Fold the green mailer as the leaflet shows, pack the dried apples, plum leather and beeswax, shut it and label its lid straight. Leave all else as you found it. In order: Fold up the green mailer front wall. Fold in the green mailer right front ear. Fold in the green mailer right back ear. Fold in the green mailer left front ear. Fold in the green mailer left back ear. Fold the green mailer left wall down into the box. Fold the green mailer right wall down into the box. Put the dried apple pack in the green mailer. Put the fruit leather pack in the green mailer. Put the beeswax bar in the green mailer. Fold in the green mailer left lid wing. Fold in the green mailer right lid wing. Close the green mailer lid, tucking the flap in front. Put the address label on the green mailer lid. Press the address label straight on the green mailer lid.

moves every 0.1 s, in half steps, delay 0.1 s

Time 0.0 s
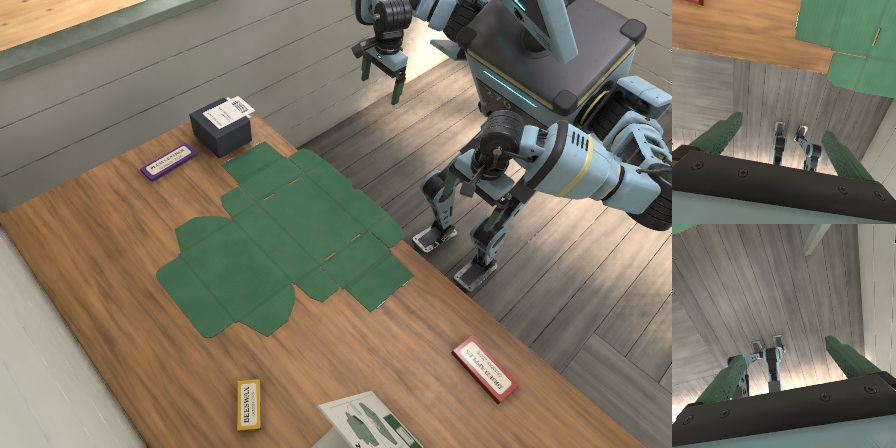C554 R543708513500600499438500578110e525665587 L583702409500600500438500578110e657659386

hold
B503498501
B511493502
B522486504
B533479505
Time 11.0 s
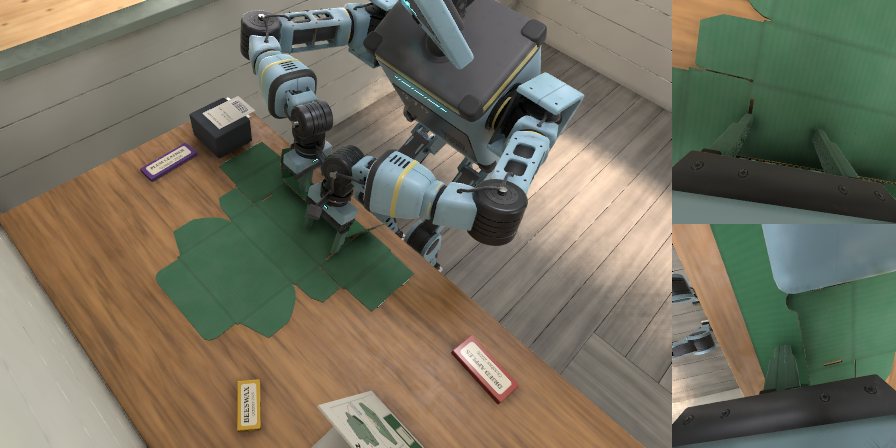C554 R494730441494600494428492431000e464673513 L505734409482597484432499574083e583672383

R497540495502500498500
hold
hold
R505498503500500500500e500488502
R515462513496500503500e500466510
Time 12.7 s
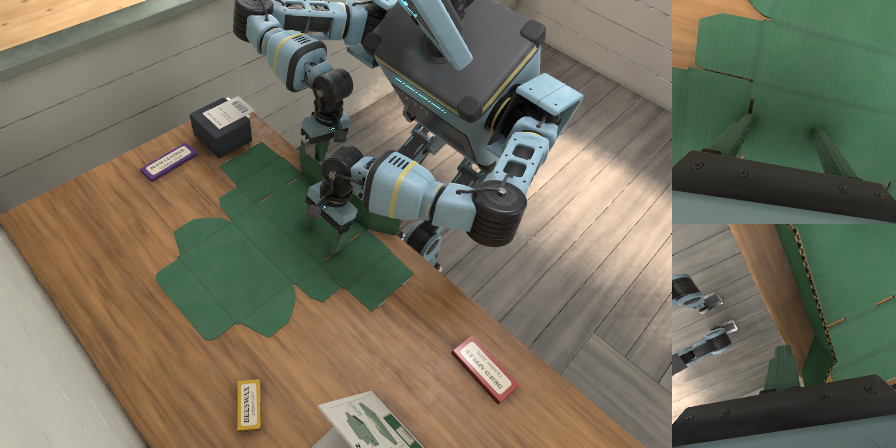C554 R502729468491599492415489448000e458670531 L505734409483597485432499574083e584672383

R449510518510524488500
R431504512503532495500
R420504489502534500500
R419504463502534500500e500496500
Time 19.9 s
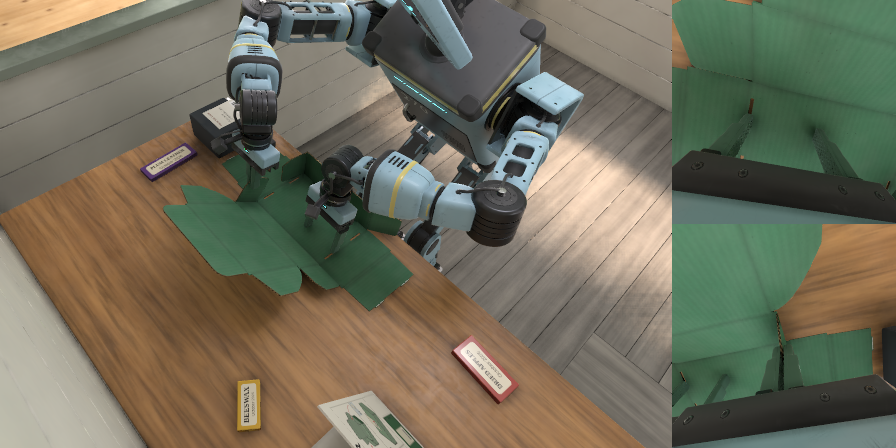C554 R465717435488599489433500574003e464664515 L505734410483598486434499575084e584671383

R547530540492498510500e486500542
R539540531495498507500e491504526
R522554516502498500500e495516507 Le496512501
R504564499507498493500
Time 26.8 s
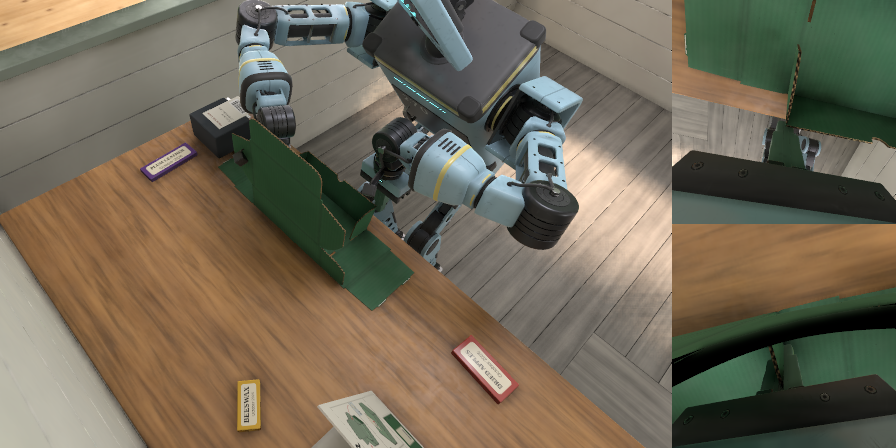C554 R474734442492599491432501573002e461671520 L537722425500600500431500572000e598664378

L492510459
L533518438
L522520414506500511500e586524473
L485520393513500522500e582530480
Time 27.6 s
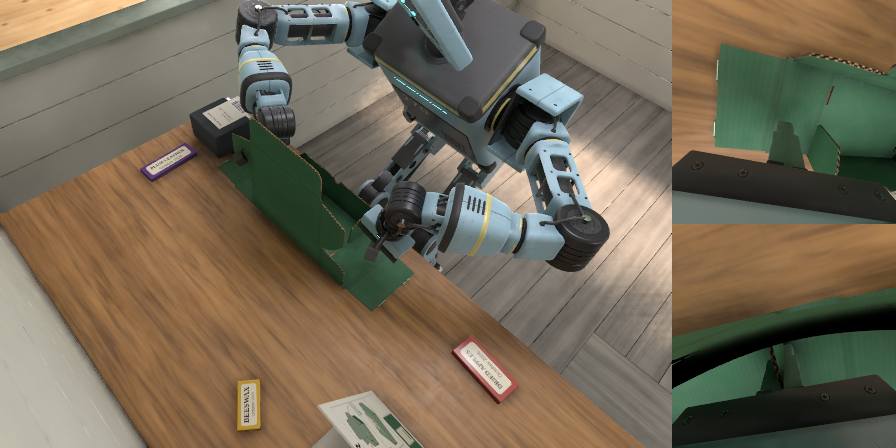C554 R474734442492599492432501573002e461671520 L531727391479597513433476570000e619674372

L443518418521496535500
L433510438524494538500
L430512475518496531500
L431510510511496522500
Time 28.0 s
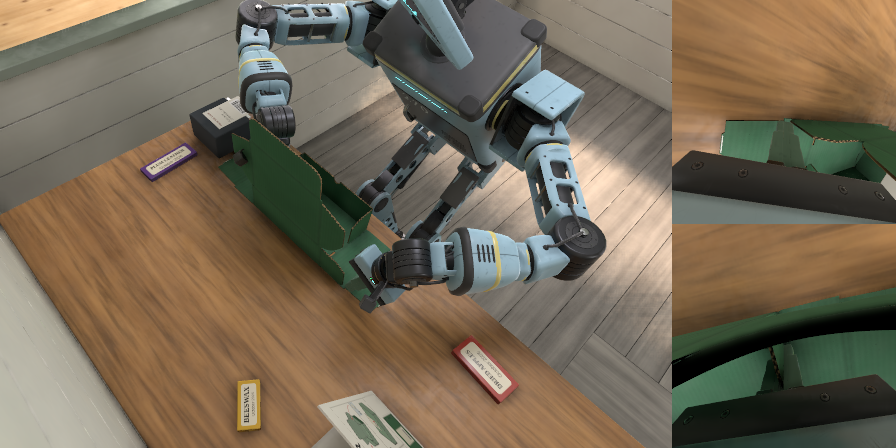C554 R473734442492599492432500573002e461670520 L518730375453584527441447561000e620684372

L470506543500496512500
L516506562489492506500
L526504578480490502500e540476498
L509504586473490499500
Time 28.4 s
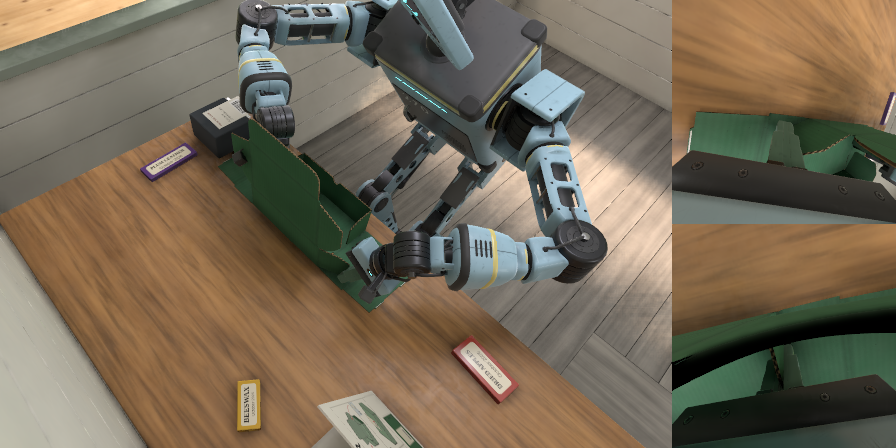C554 R473734442492599492433500574003e461670520 L518731383447582521442446561000e623685372

L482504585468492494500
L466504574467492488500
L472502544478494492500
L487502517
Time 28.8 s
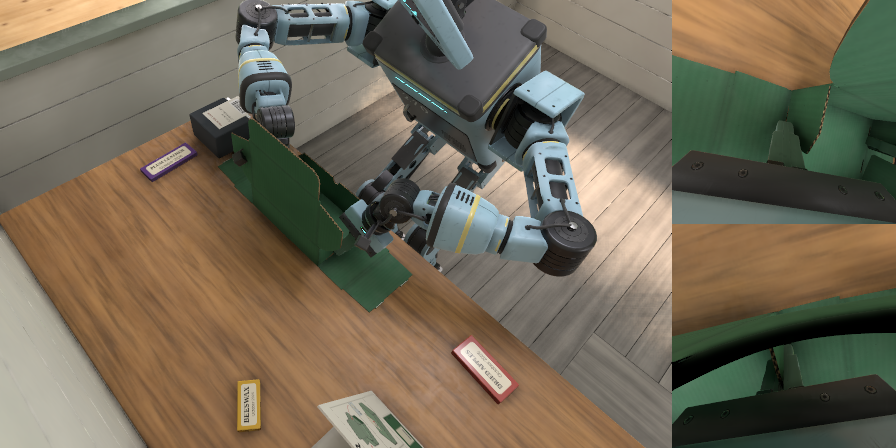C554 R473734442492599492432501574003e462670520 L514731401450587497435465568000e613678372

L498502498500500498500
L498502498
hold
hold
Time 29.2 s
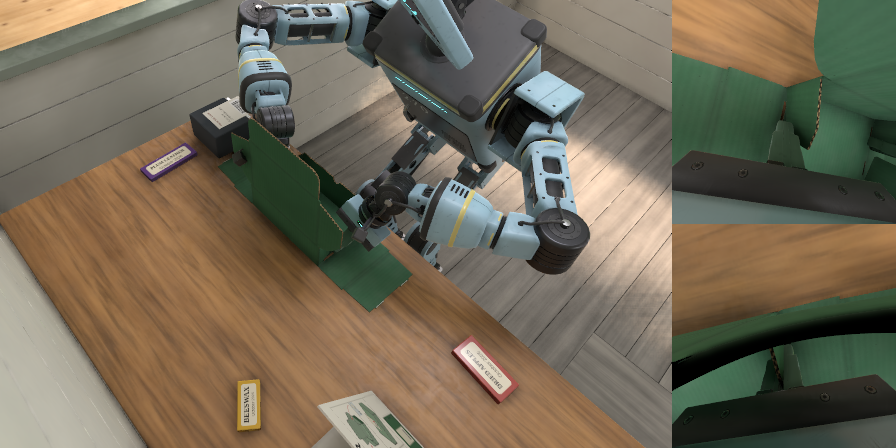C554 R473734442492599492432500574003e461670520 L514731401451587497435466568000e612678373

hold
L498504498
L498504500
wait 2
L467504511490500490500e445482511
L440504518482500483500e401474524
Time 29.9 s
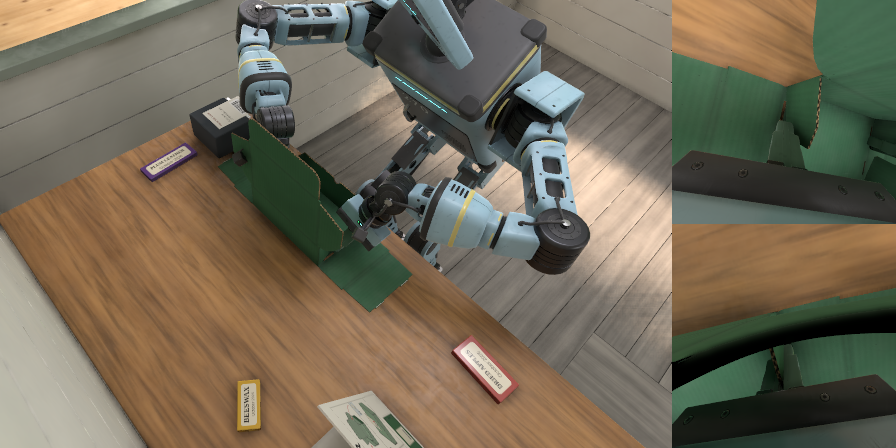C554 R473734442492599492432500574003e462670520 L514731401452587496435467568000e612678372

L431502512485500485500e407480527
L444502497492500491500e435490523
L466502493
L489502496500500502500
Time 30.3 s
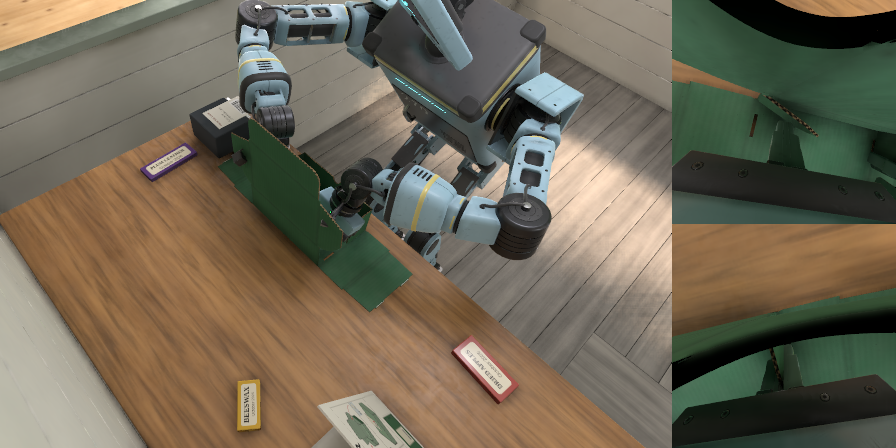C554 R473734442492599492432501574003e461670520 L501731404460591488432480571000e593674378

L528502498505500507500
R500536500 L560502496512500510500
L573504477519502515500
L569504460525502515540
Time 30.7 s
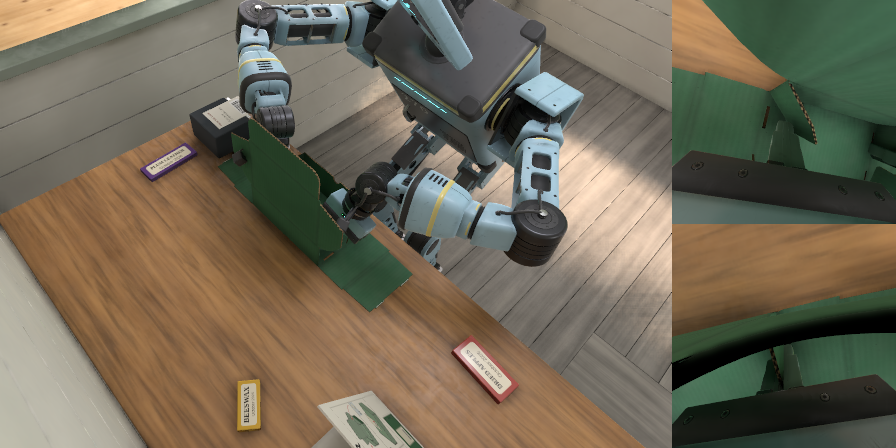C554 R473734442492599492432500574003e461670520 L512731402453588495434469569000e608677373

L560500453522504496540
L551494457513508471540e526478499
L545488460508510460538
L547490460508510458500
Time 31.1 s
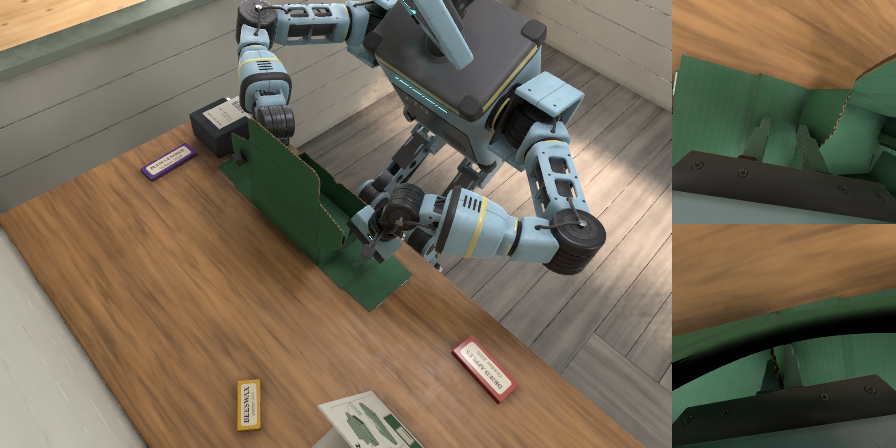C554 R473734442492599492432500574003e461670520 L522729394462592506434469568043e619677372

L555494458507510462500
L560498455504508467500
L567506450497504476500
L566514450493502485500
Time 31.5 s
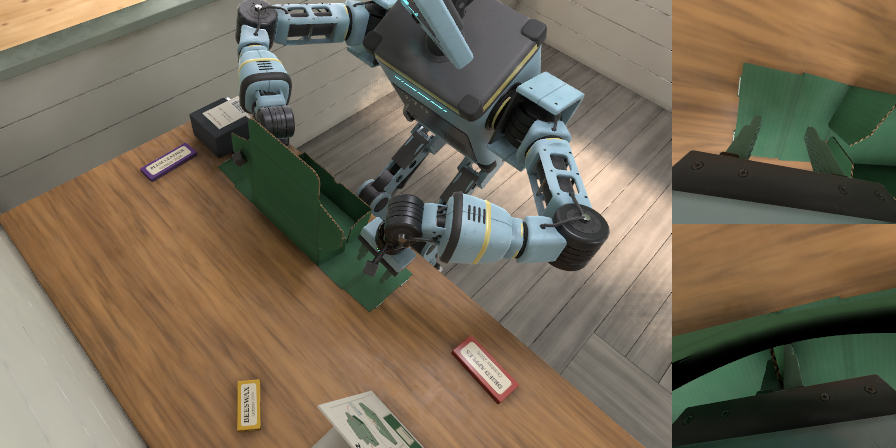C554 R473734442492599492432500574003e462670520 L537728383489599510432485572060e621674372

L541526469494500491500e526502499
L510534490e504504499
L494532499
L492522502
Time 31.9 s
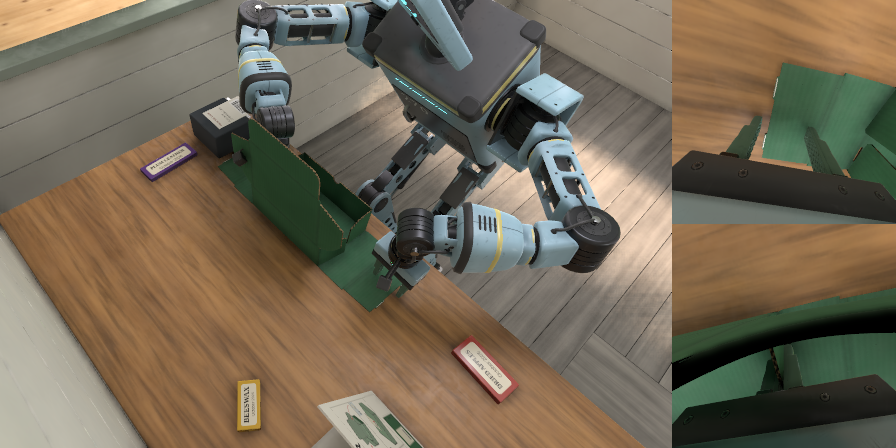C554 R473734442492599492432500574003e461671520 L542734380493599508431490572060e624675372

L491512506
L486510511
L483508516
L481508518
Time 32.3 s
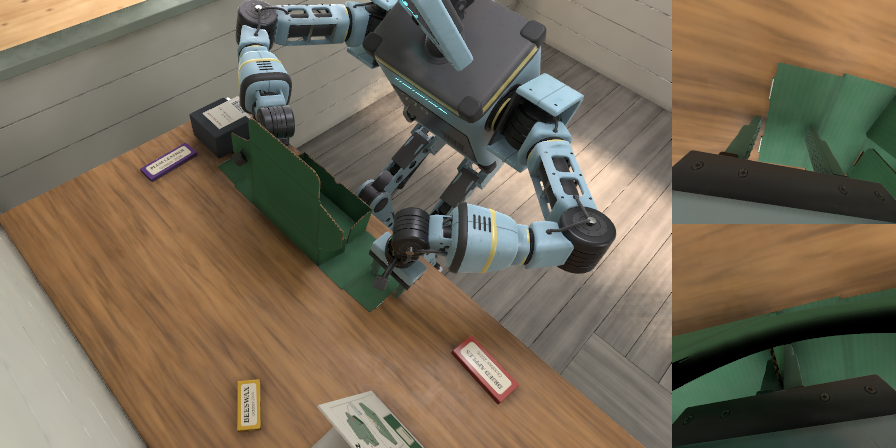C554 R473734442492599492432500574003e461671520 L541734381494600506431491572061e621675372

hold
L487506509
hold
hold
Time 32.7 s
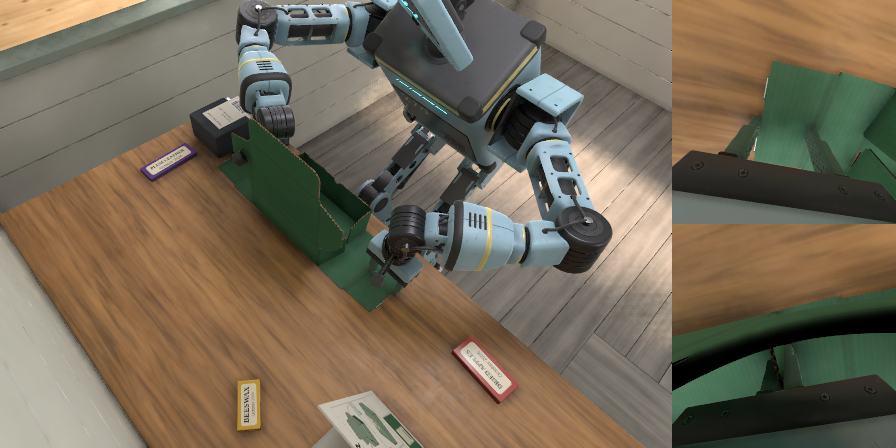C554 R473734442492599492432500574003e461671520 L541735382495600506431492572062e620675372

L485504505
L482502502505502505500
L480496502503504505500
L482488504
L483480507
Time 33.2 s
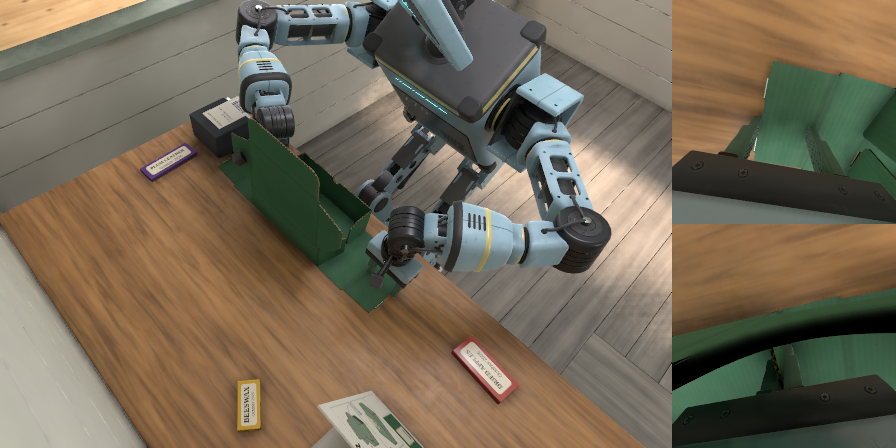C554 R473734442492599492433500574002e461670520 L540734381495600506432492573063e620675372

L484476509
L480472512
L477468517
L473468520e484482503
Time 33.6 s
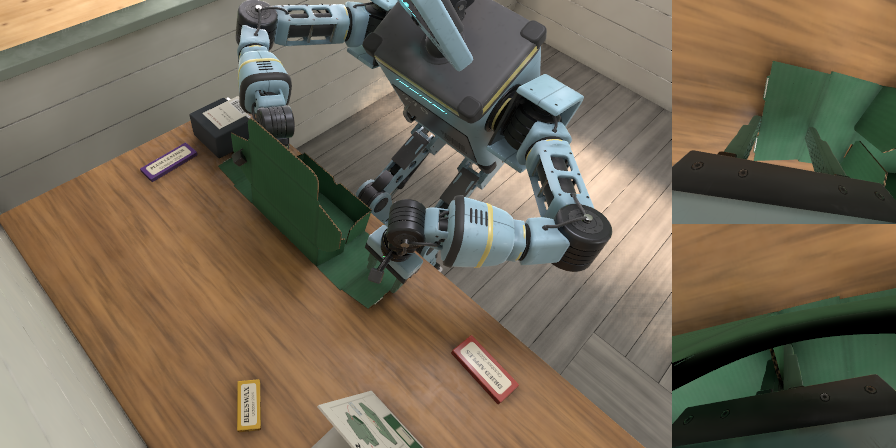C554 R473734442491599492433500574002e461671520 L539729382495600506432492573063e619673372

L468468525e480480504
L464470532e476482503
L460476535
L457486539
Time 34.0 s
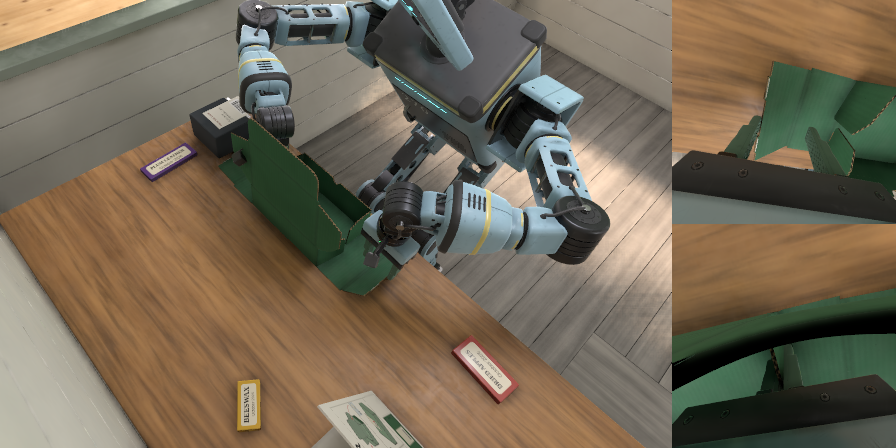C554 R473734442491599492433500574002e461670520 L536721385495600505432492573062e615668373

L460492535
L481490508
L509488474505500505460
L536494446511500514460
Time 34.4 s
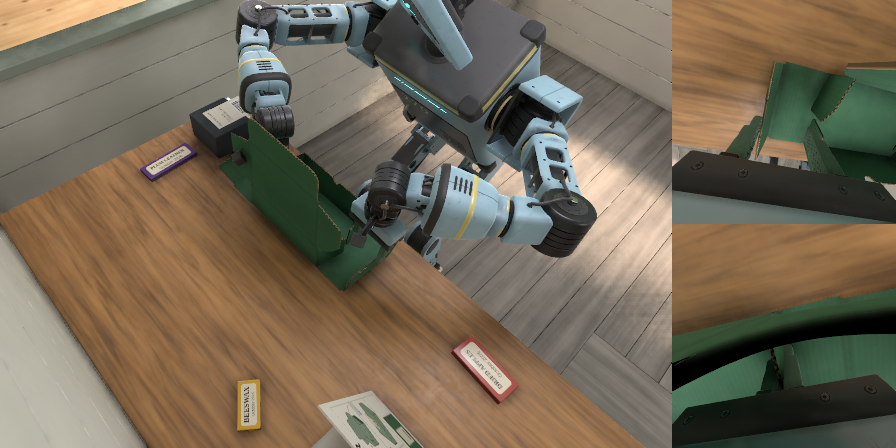C554 R473734442492599492433500574002e461670520 L530716391494600506432492573060e610666374

L551506431517500523460
L558514423517498525460e607532493
L555518428517498525473e596528501
L533540453517498525500
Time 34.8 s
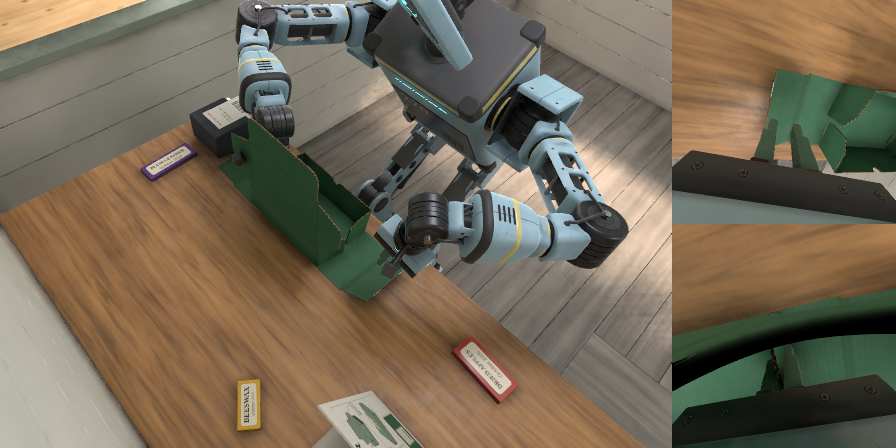C554 R473734442492599492433500574003e461671520 L542716376478596517434473570006e633673372

L511564475519498525500
L500576488519498525500
L498572490517496523500
L498546492509496515500
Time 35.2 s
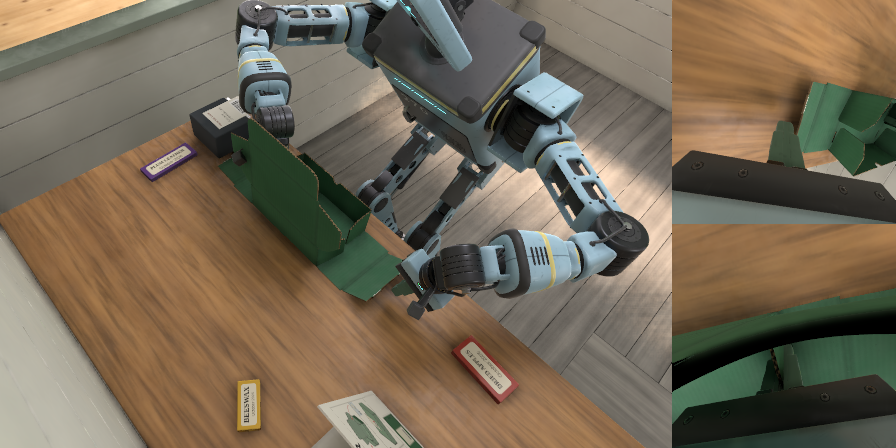C554 R473734442492599492433500574003e461671520 L545730371460587529440451564000e643682374

L499516494
hold
hold
L469502520505500505500
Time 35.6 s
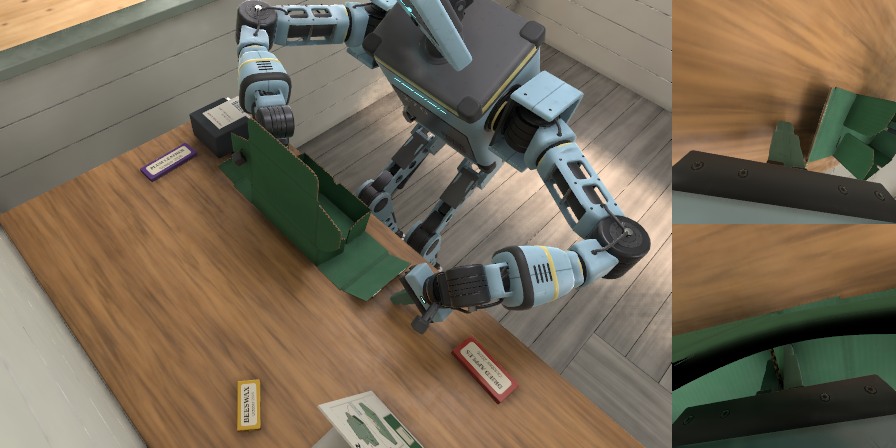C554 R473734442492599492433500574003e461671520 L546733370456585531442447562000e644683374

L439500543508500511500e470502494
L429500555508500511500e464502493
L435496554506498511500e466502495
L449486543508500511500
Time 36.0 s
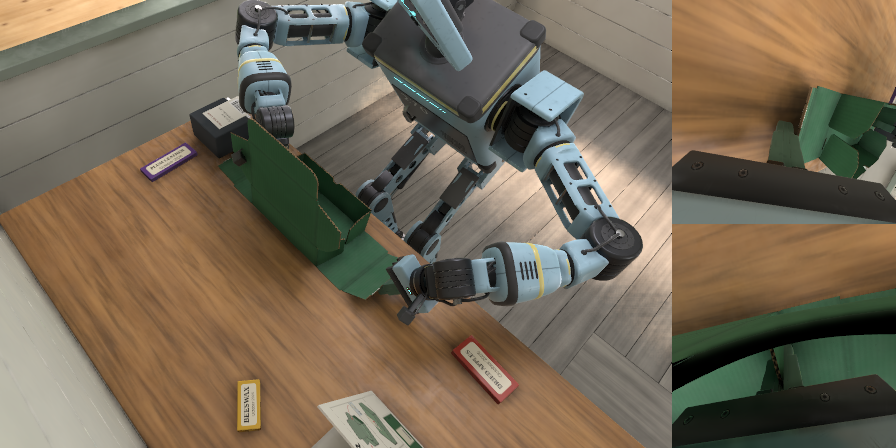C554 R473734442492599492433500574003e461670520 L535732379451580535446440559000e637684373

L473462518510500510527
L478454511508498509500
R502536500505496497500 L469454518504496507540
L456458533502496510532
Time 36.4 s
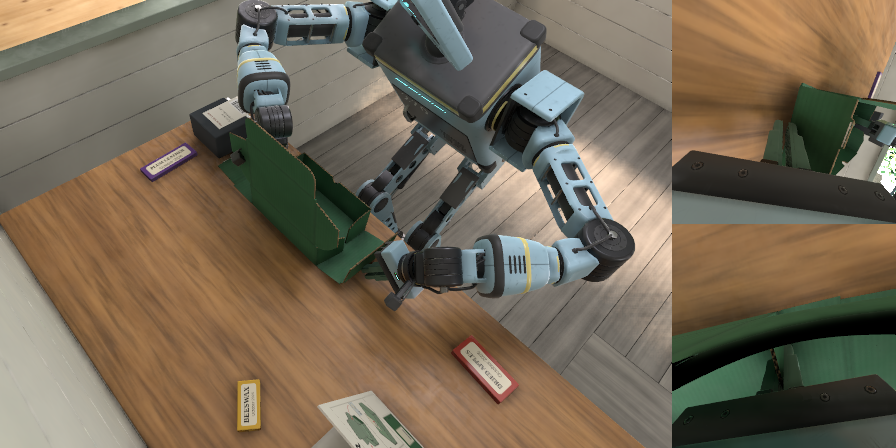C554 R473733442494600492433502574003e461671520 L529725384445574538449434555021e635683372

L445470544504496509500
L442480548499496506500e456484496
L443486552492494502500
L454490544482492493500
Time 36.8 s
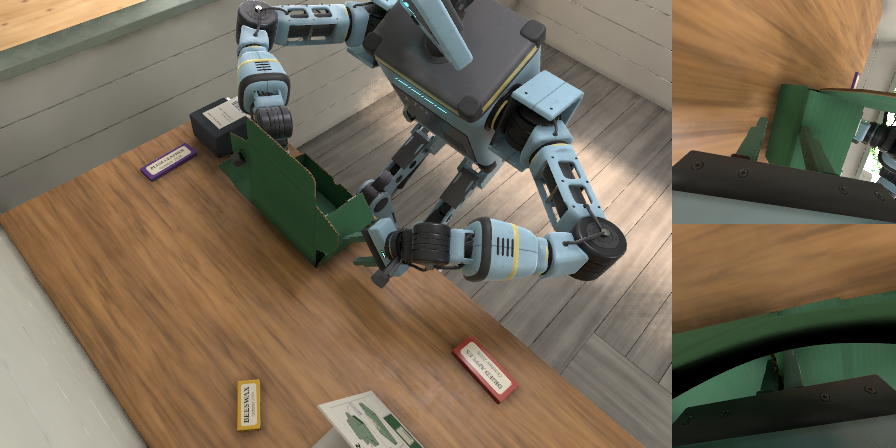C554 R473734442493600493433500574003e462671520 L518717394440571537452431554045e627680372

L466498533473490487500
L469522531460490482500
L476544521446490476493
L492548502440490475500e422452518
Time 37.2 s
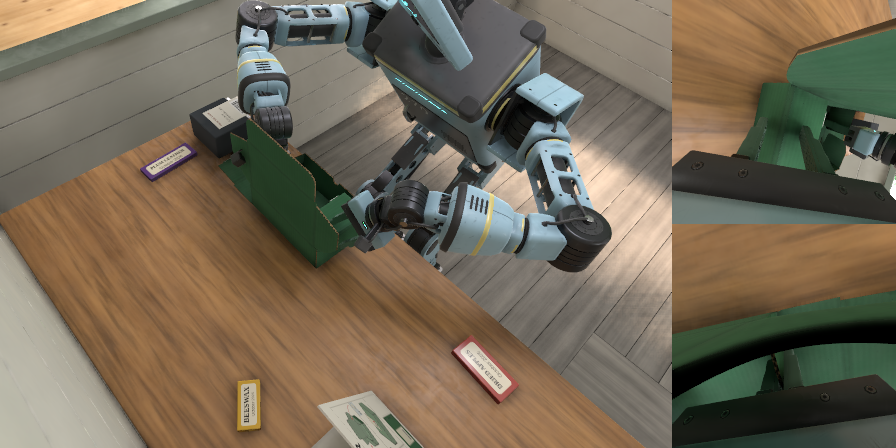C554 R473734442493600493433500574003e462671520 L511719402446583514442451565046e613671373

L507542486438490478485e431452522
L509542482445492482500
L511538482455496489490
L512538479468496492490
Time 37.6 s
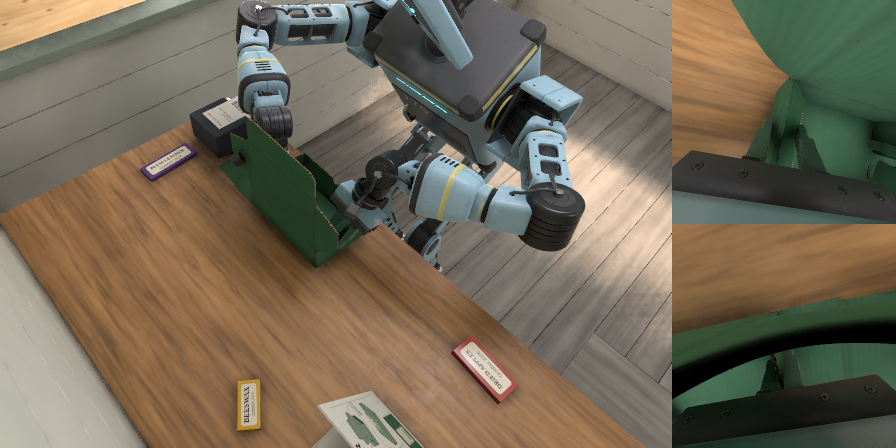C554 R473734442493600493433500574003e462670519 L512723401456586474434488574030e601663377

L512538479478496494490
R502536500 L512540479488498492490
L512542479496498489490
L511544482
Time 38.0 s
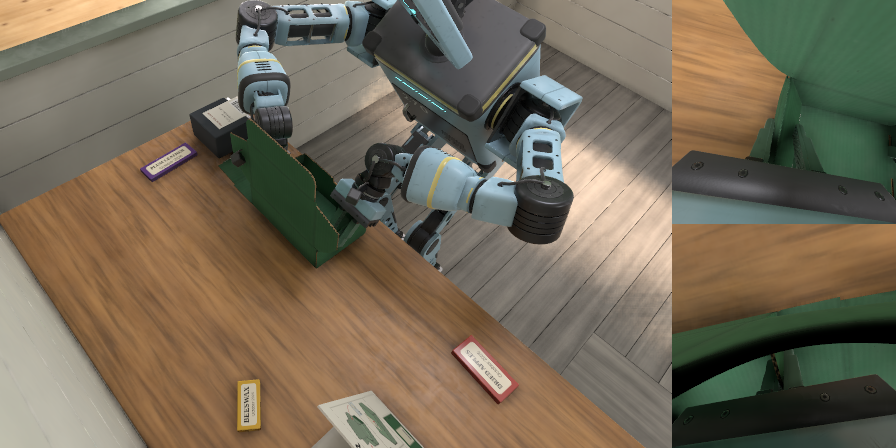C554 R473734442493599493433500574003e462671519 L512724401454581464434496575026e599662378

L511546482
L511558482500496490490
L511572482
L511584482500496488490
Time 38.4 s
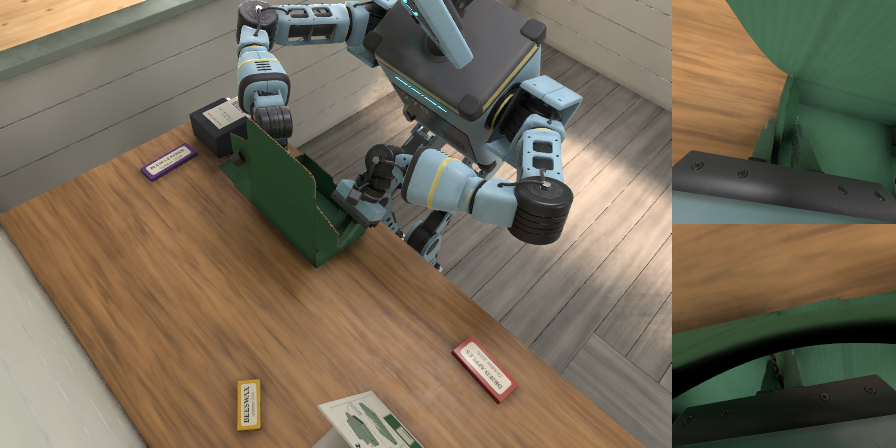C554 R473734442493599493433500574003e462671519 L512724401454581463434496575023e599663377

L511586482501496485490e484528499
L511576484501498485490
hold
L511564484501496485490
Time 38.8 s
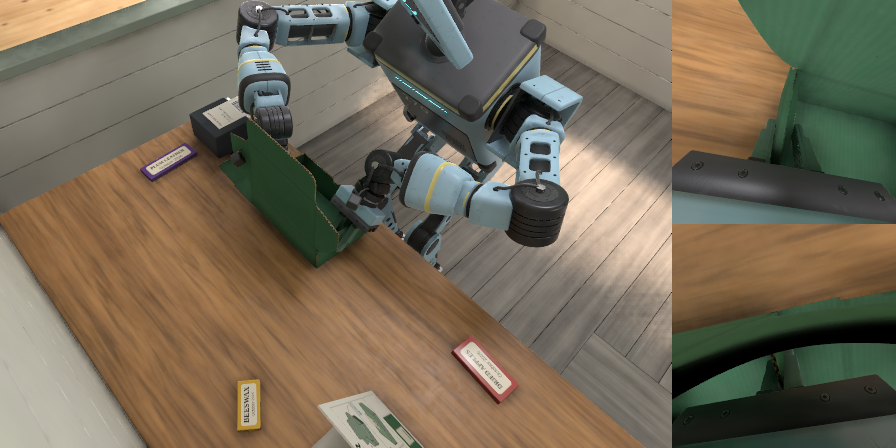C554 R473734442493599493433500574003e462671519 L512728401453580462434497575024e598665377

L511562484504496487490
L511562484504498487490
L509560484502498487500
L509560486
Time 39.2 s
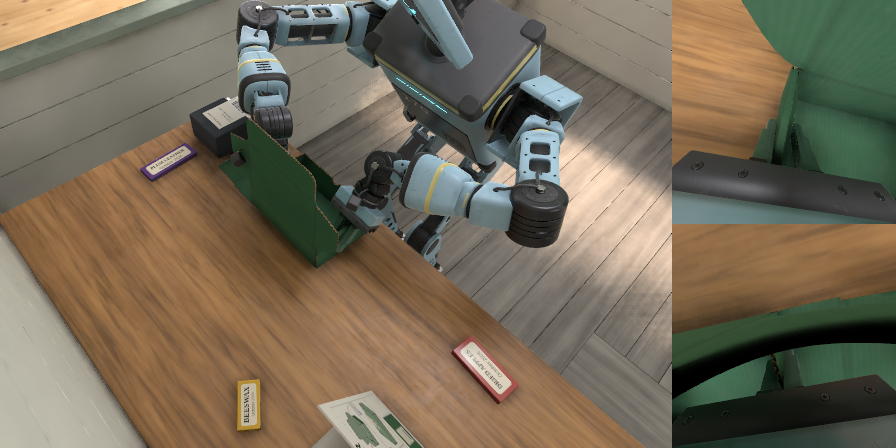C554 R473734442493599493433500574003e462671519 L512729401454581462433497574022e598665377

hold
L509558486500498490490
hold
L507556486500500492490
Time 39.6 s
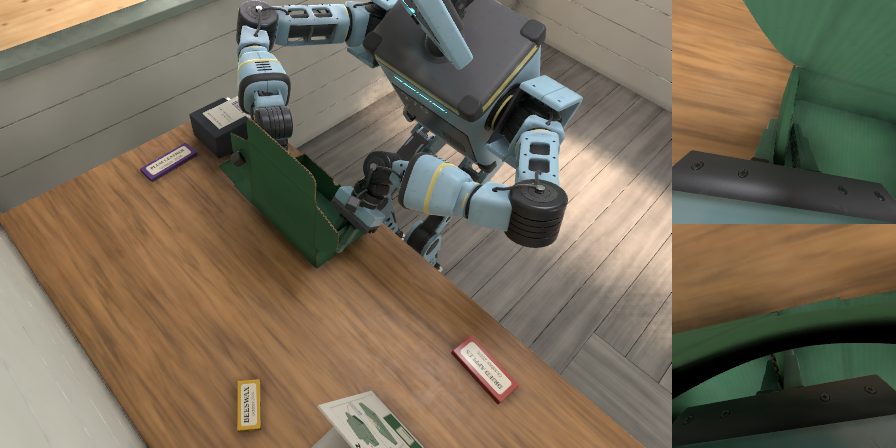C554 R473734442493599493433500574003e462671519 L512729401456581462433498574019e598665377

hold
hold
hold
hold
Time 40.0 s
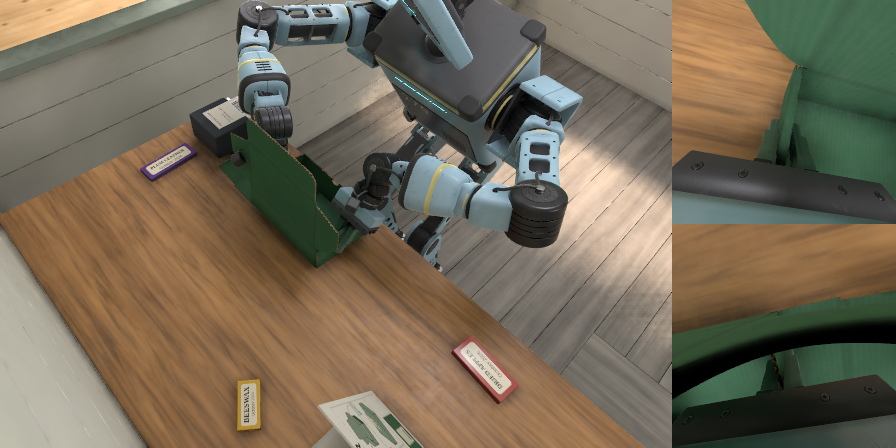C554 R473734442493599493433500574003e462671519 L513730400456582463433498574015e598665377

L504530489
L504510489499498496492
L502498491498500498495
L500488492
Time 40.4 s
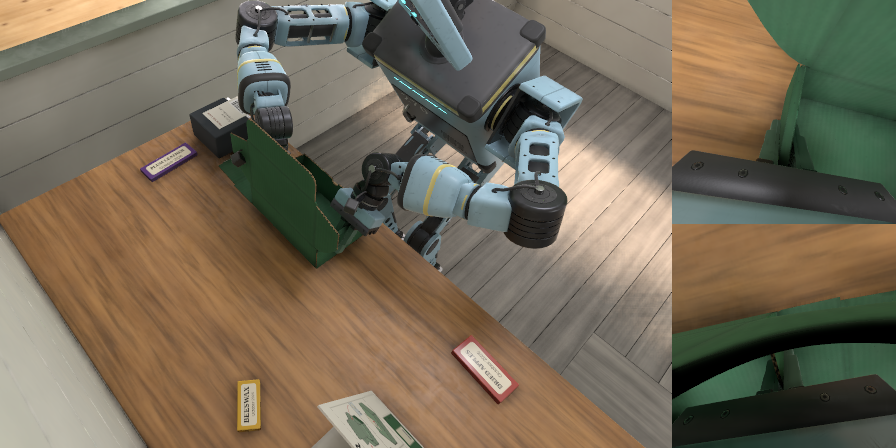C554 R473734442493599493433500574003e462671520 L513730400459583463432499574011e598665378

L498488492
L498494492
L498500492
L498506492
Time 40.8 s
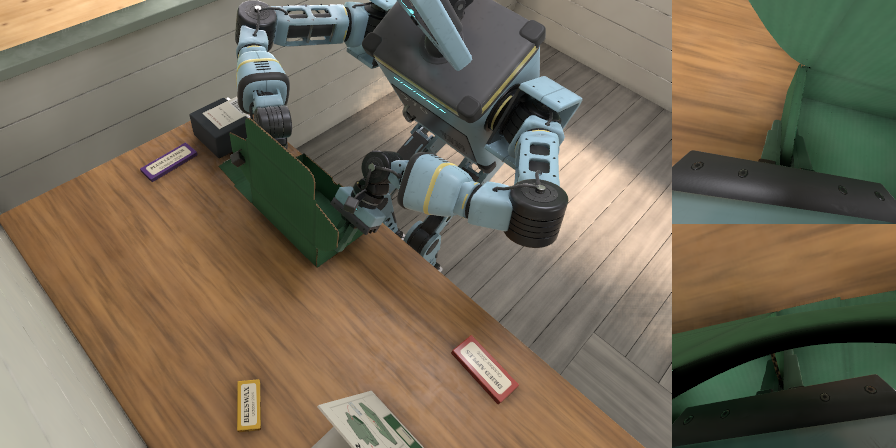C554 R473734442494599492433502574003e461671520 L514729400460584463433500574009e598664378

L498518492e498504500
L498530492
L498538492
L498548492
